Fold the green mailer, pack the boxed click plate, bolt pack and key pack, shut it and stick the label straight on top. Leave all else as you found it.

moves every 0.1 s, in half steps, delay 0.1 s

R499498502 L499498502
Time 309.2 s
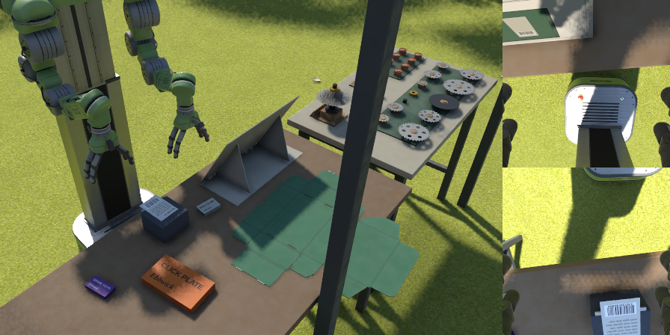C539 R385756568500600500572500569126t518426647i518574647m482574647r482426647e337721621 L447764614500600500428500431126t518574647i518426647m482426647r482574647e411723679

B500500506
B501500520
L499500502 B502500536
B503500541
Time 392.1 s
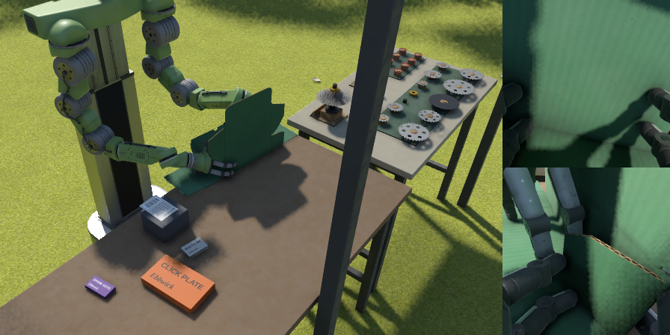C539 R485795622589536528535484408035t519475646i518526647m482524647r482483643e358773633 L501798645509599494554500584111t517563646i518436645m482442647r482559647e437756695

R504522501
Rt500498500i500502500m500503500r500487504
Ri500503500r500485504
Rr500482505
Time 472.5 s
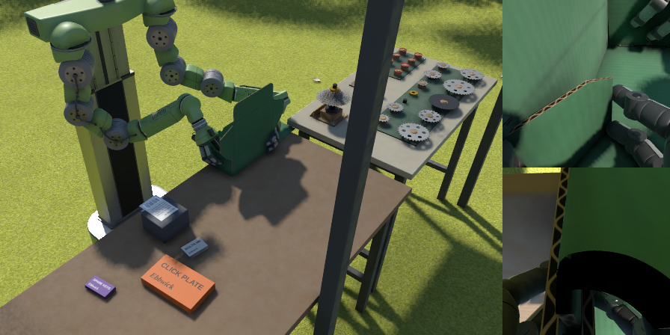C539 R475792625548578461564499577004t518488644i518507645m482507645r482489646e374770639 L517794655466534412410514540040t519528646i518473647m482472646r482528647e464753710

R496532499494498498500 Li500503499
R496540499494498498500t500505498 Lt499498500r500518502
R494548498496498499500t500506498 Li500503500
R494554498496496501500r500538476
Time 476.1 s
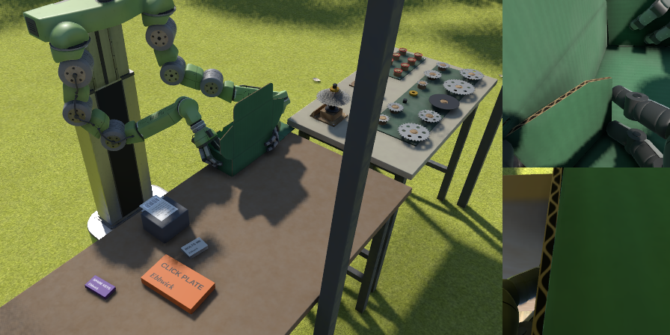C539 R475793625553573457564499577003t518487644i518506645m482506645r482488646e371772639 L517794655466534412410515540040t518528646i518472647m482472646r482528646e464753710

hold
Ri500484493r500537481
hold
Ri500484493m500473485
Lt500498500
hold
R505504497500500500500i500485493
hold
Rt501515493i500484493r500536480
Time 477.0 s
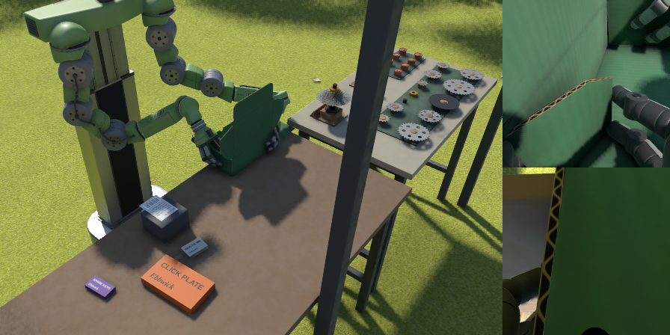C539 R475793625551574456565500576004t519488645i518507645m482507646r482488647e372772639 L517794655467534412410515540039t518528647i518473647m482472646r482528646e464753711

Rr500536479
R504508499m500472484 Lr500520502
R503502499500500500500 Li500503500
Rr500537478
Rt500514493i500484493
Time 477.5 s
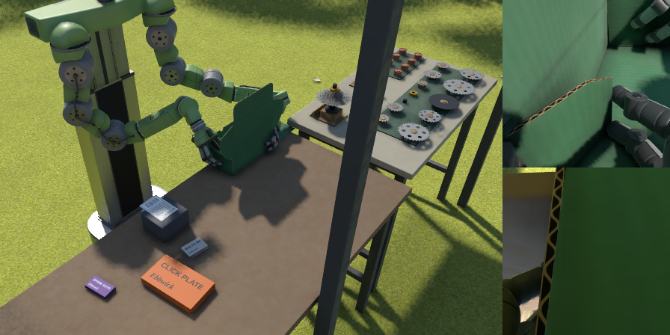C539 R475793625552573456565500576004t519488645i518508645m482507646r482489647e371772639 L517794655467534412410515540039t518528647i518473647m482472646r482528647e464753710

Rm500472483r500537477
R503500499 Li500503500
hold
R503502499i500484492r500537476 Li500502500r500519502
Rt499513493m500471482
Rt499518491i500478490m500466479r500542473
Ri500479490r500540474
Rt500513493i500484492m500471482r500536476 Li500502499
Rt500512493
Rt500511493i500485492m500472482
Rt500511493
Rt500510494m500472482
Ri500486492
Rt500509495i500486493m500472482
Li500501501r500518503
R502500501t500508495r500535476
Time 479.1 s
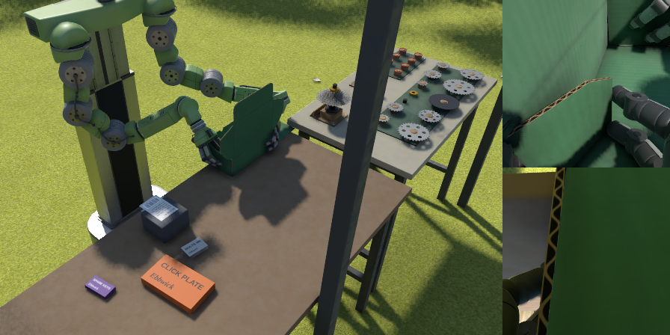C539 R475793625552573456565499576004t518488643i518508645m482508645r482489646e371772639 L517794655467535412410515540040t518528647i518472647m482472646r482528647e463753710

hold
Rt500507496i500487494m500473483
Li500503500
Rt500506497
hold
Lr500518502
Rt500505498i500488494 Li500503499
Li500504499
hold
Rt501504498i500488495
Ri500489495
Rt500504499m500474484 Li500502500
hold
Ri500489496
Rt500503499
Ri500490496 Li500502501
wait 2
Rt500502499
hold
Ri500491496 Li500503499
Rt500502499m500475485
Li500503499
Lt501498499
Rt500501499
Ri500492496
hold
Ri500492497
Rt500501500 Lt499498500r500517501
hold
Ri500492497
Rm500475486 Li500502501
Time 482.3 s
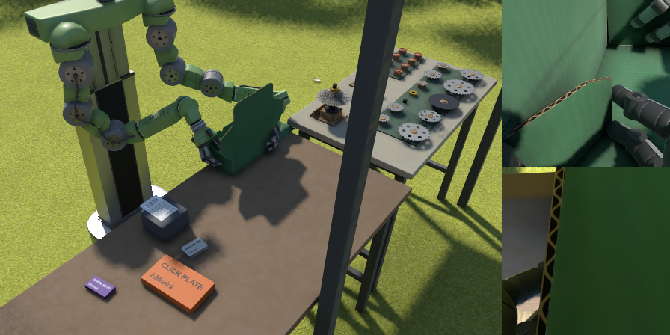C539 R475793625552573456565499576006t518486644i518508645m482508645r482489646e371772639 L517794655467535412410514540040t519528647i518472646m482472646r482528646e464753710

Ri500493497 Lt500499500r500517502
hold
hold
hold
Rm500476486 Li500504499
hold
Ri500494498 Li500504499
Li500504500r500516503
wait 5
Ri500494498
Rm500476487 Li500503499
hold
Rt500501500i500495498
Rt500500501 Lt499499499i500502500
Rt499500500
Rt500500499
Rt500500499 Li500501500
Lt501498500r500516503
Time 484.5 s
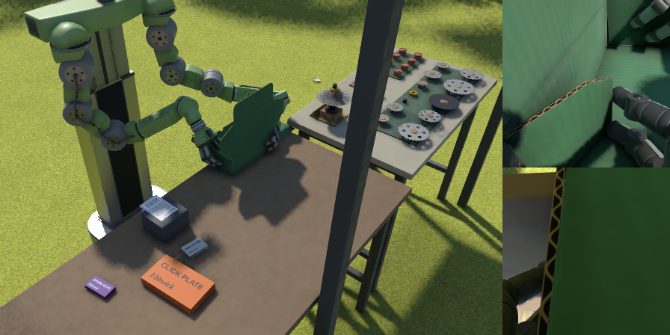C539 R475793625552573456565499576007t518486644i518509645m482508645r482489646e371772639 L517794655466535412410514540041t518528646i518471647m482472646r482528647e464753710

Li500501501
Rm500477487
hold
Li500503500
Lr500516502
Li500504499
Ri500496498
Li500504499
hold
Li500503500
R502506501
R500538500497498501500i500496499
R497574501497494501500
R495590503m500477488
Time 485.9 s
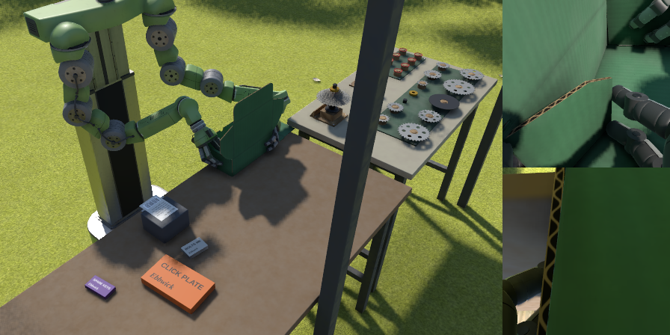C539 R475793625553573456565499576007t518486644i518509645m482508645r482489646e371772639 L517794655466535413410514540040t519528647i518472646m482472646r482528647e464753710

R493598502497494503500
R508504496500500500500t500512498i500486497m500468485r500544473 L508506496502500501500t499499500
Rt500514498i500485497m500468485r500544474 Li500505500
Rt500515498i500483496m500465484r500543475 L506506496501500498500
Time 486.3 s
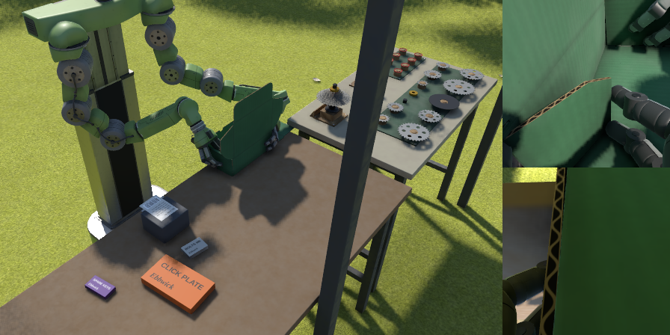C539 R475794625550578461563498577006t518486644i518508646m482508645r482489645e373771638 L516794656466534413410513541040t518528647i518472646m482472646r482528647e465753711

Rt500516496i500482494m500463481 Li500502501r500512501
Rt500518493i500482492m500462478 Li500498500r500510501
Rt501519491i500480490r500543471 Lr500510501
Rt501520490i500479489m500462476r500543470 Lt501499500i500498500r500509501
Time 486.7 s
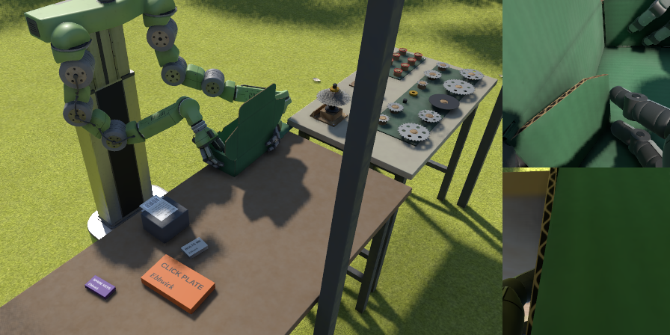C539 R476793625552575459564498577003t518487647i518507648m482508649r482489649e371771639 L518794656466534412409513540038t518527647i518474647m482472646r482532648e465753711

Rt500522489i500478488m500461475r500543469 Li500498500r500507500
Rt500523487i500477487m500461474
Rt500524486i500476486m500461473 Lt500499499r500506500
Rt500525485i500475485m500460472 Lr500505501
Rt500526484i500474484m500460471 Lr500504501
Rt500527483i500474483m500460470 Lr500503501
Rt500528482i500473482 Li500501500r500502501
R499506502t501529481i500472481 Lr500501501
Rt501530480i500471480 Lr500500501
